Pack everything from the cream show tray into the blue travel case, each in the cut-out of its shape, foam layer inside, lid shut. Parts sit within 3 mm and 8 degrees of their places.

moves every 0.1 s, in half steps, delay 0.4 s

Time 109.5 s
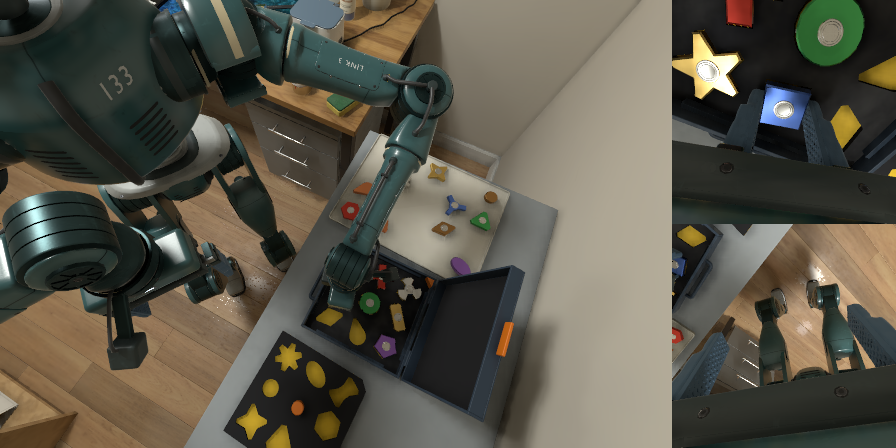C569 R448611268500600500412500453110e382570233 L506678277500600498479498402037e536599343

L500500500500500500510
L500500500500500500506
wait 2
L500496502
L502468509500496500500e506482512
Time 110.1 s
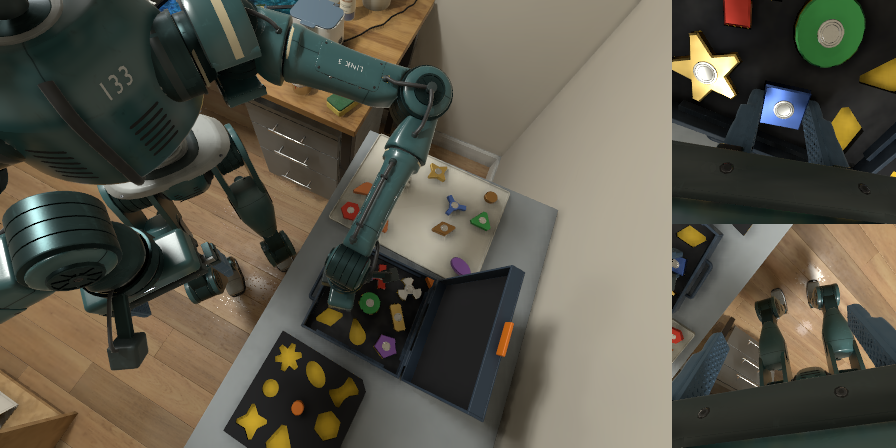C569 R448611268500600500412500453110e382570233 L506678277500600497479498402041e536599343

L506442520500492500500e510468527
L514450554500488500500e513472560
L521472589502484500500e512478591
L527490607502480500500
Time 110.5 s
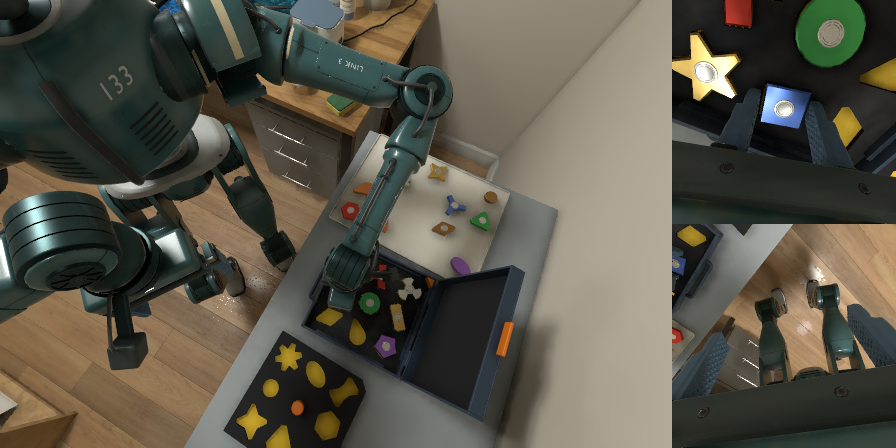C569 R448611268500600500412500453110e382570233 L506678277500600498479498402043e536599343

L527498609500480500500
L526500610500480500500
L527500609500480500500
L525502608502480500500
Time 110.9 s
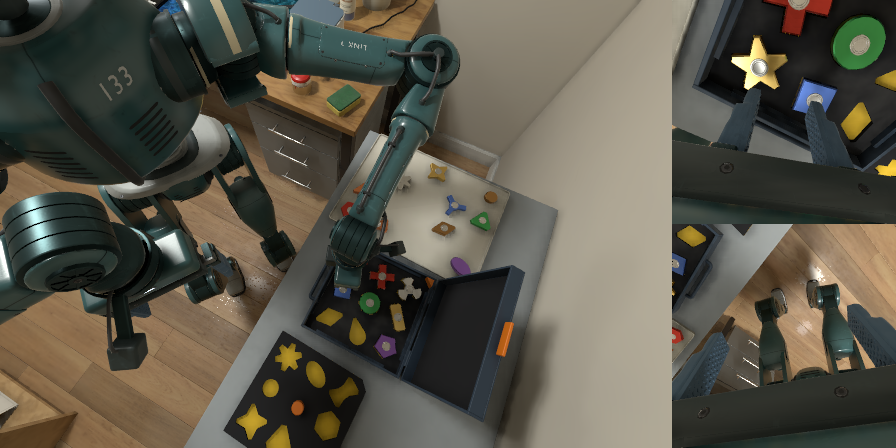C569 R448611268500600500412500453110e382570233 L509668288501600498488498401043e538593356

L527502607502480500500
L527502607502480500500
L524504602500482500500
L519512580500486500500e450482569
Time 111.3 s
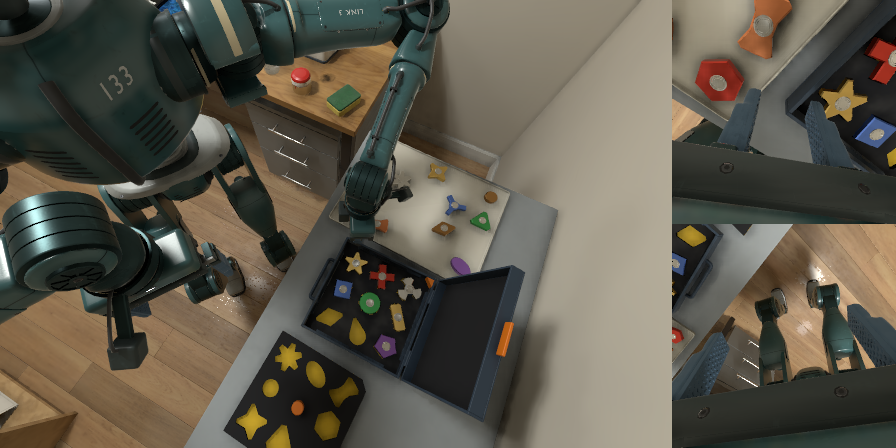C569 R448611268500600500412500453110e382570233 L516668312501600497503497400043e535589383

L513520552500490500500
L507516524
hold
hold
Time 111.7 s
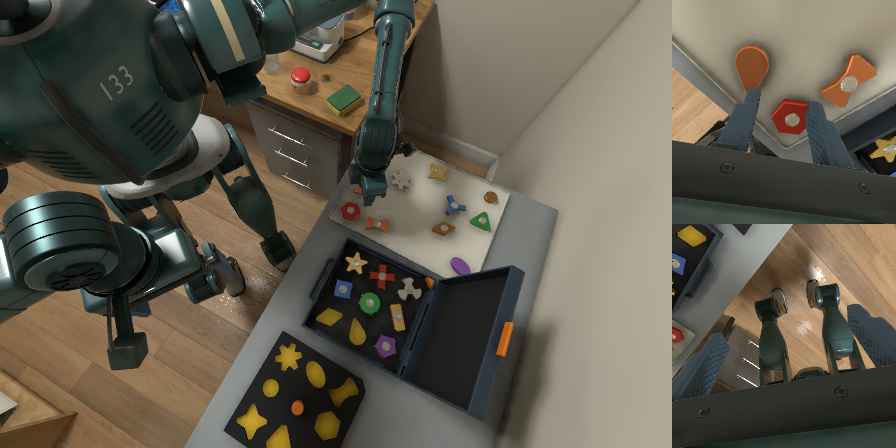C569 R448611268500600500412500453110e382570233 L522669336501600498518498402043e524583406

hold
hold
L500520500
L500538500
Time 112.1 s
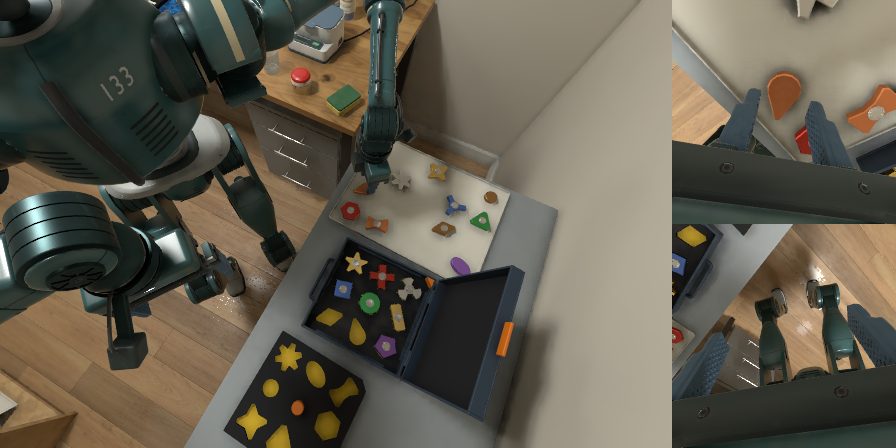C569 R448611268500600500412500453110e382570233 L523672343502600498522498402043e519582411

L500538500
L500526500
L500514500
hold
hold
